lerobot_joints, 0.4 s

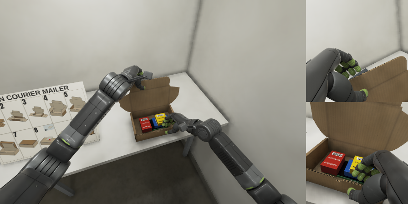R joints 8 28 -21 106 41 -47 24, 461 -123 68, 9 53 -85, 98 11 18, 24, tips 15 27 124, 21 67 125, 4 66 125, -12 67 121, -27 69 109. L joints 46 11 -44 98 10 -67 59, 584 -25 260, 36 -40 -84, -93 -4 -38, 38, tips 15 -20 125, 21 -73 125, 4 -74 125, -13 -73 121, -28 -75 109. Torso joints 388. Base. Head -7 46. Camera 72 -11 661, 69 -8 -72, -12 -99 0
{"right_j1.pos": 8.2, "right_j2.pos": 28.4, "right_j3.pos": -21.1, "right_j4.pos": 106.0, "right_j5.pos": 41.1, "right_j6.pos": -47.3, "right_j7.pos": 24.4, "right_grip.pos": 25, "right_thumb_x.pos": 15.3, "right_thumb_y.pos": 27.2, "right_thumb_z.pos": 124.3, "right_index_x.pos": 20.8, "right_index_y.pos": 66.6, "right_index_z.pos": 125.2, "right_middle_x.pos": 4.2, "right_middle_y.pos": 65.9, "right_middle_z.pos": 125.0, "right_ring_x.pos": -12.1, "right_ring_y.pos": 66.7, "right_ring_z.pos": 121.5, "right_little_x.pos": -27.5, "right_little_y.pos": 68.8, "right_little_z.pos": 109.2, "left_j1.pos": 46.2, "left_j2.pos": 11.2, "left_j3.pos": -43.8, "left_j4.pos": 98.2, "left_j5.pos": 9.6, "left_j6.pos": -67.1, "left_j7.pos": 58.6, "left_grip.pos": 40, "left_thumb_x.pos": 15.4, "left_thumb_y.pos": -20.4, "left_thumb_z.pos": 124.5, "left_index_x.pos": 21.1, "left_index_y.pos": -73.3, "left_index_z.pos": 125.3, "left_middle_x.pos": 4.2, "left_middle_y.pos": -74.0, "left_middle_z.pos": 125.2, "left_ring_x.pos": -12.6, "left_ring_y.pos": -73.5, "left_ring_z.pos": 121.5, "left_little_x.pos": -27.8, "left_little_y.pos": -75.0, "left_little_z.pos": 109.2, "t1.pos": 387.7, "forward.pos": 0.0, "left.pos": 0.0, "turn_left.pos": 0.0, "pan.pos": -6.9, "tilt.pos": 45.7}

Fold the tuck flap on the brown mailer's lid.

{"right_j1.pos": 8.0, "right_j2.pos": 26.6, "right_j3.pos": -22.3, "right_j4.pos": 103.6, "right_j5.pos": 39.6, "right_j6.pos": -45.3, "right_j7.pos": 23.6, "right_grip.pos": 15, "right_thumb_x.pos": 15.3, "right_thumb_y.pos": 32.2, "right_thumb_z.pos": 124.3, "right_index_x.pos": 20.8, "right_index_y.pos": 62.6, "right_index_z.pos": 125.2, "right_middle_x.pos": 4.2, "right_middle_y.pos": 61.9, "right_middle_z.pos": 125.0, "right_ring_x.pos": -12.1, "right_ring_y.pos": 61.7, "right_ring_z.pos": 121.4, "right_little_x.pos": -27.5, "right_little_y.pos": 63.8, "right_little_z.pos": 109.2, "left_j1.pos": 45.4, "left_j2.pos": 10.0, "left_j3.pos": -44.5, "left_j4.pos": 95.3, "left_j5.pos": 7.9, "left_j6.pos": -64.3, "left_j7.pos": 58.9, "left_grip.pos": 25, "left_thumb_x.pos": 15.4, "left_thumb_y.pos": -27.4, "left_thumb_z.pos": 124.5, "left_index_x.pos": 21.1, "left_index_y.pos": -64.8, "left_index_z.pos": 125.3, "left_middle_x.pos": 4.2, "left_middle_y.pos": -65.7, "left_middle_z.pos": 125.2, "left_ring_x.pos": -12.7, "left_ring_y.pos": -64.4, "left_ring_z.pos": 121.4, "left_little_x.pos": -27.8, "left_little_y.pos": -65.9, "left_little_z.pos": 109.2, "t1.pos": 387.7, "forward.pos": 0.1, "left.pos": -0.1, "turn_left.pos": 0.0, "pan.pos": -7.0, "tilt.pos": 45.7}
